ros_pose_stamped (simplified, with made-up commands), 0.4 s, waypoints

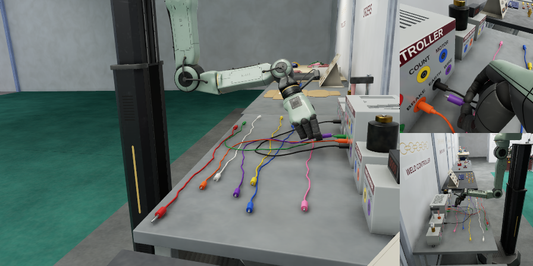R 540 -129 53, 43 12 -89, 0 -99 -13, 0, tips 22 45 129, 25 64 131, 8 54 76, -14 52 67. Base. Camera 410 -1217 364, -23 94 -25, 97 23 -5
pose: {position: {x: 0.5400, y: -0.1292, z: 0.0531}, orientation: {x: -0.973, y: 0.014, z: -0.220, w: 0.064}}
gripper: {position: 0.0000}
thumb: {thumb_x: 0.0224, thumb_y: 0.0449, thumb_z: 0.1286}
index: {index_x: 0.0250, index_y: 0.0641, index_z: 0.1305}
middle: {middle_x: 0.0085, middle_y: 0.0543, middle_z: 0.0761}
ring: {ring_x: -0.0137, ring_y: 0.0518, ring_z: 0.0673}
base: {forward: 0.0000, left: 0.0000, turn_left: 0.000}

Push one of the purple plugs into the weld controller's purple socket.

pose: {position: {x: 0.5538, y: -0.2040, z: 0.0347}, orientation: {x: -0.970, y: 0.088, z: -0.221, w: 0.052}}
gripper: {position: 0.0004}
thumb: {thumb_x: 0.0232, thumb_y: 0.0502, thumb_z: 0.1260}
index: {index_x: 0.0260, index_y: 0.0591, index_z: 0.1279}
middle: {middle_x: 0.0085, middle_y: 0.0543, middle_z: 0.0760}
ring: {ring_x: -0.0137, ring_y: 0.0518, ring_z: 0.0672}
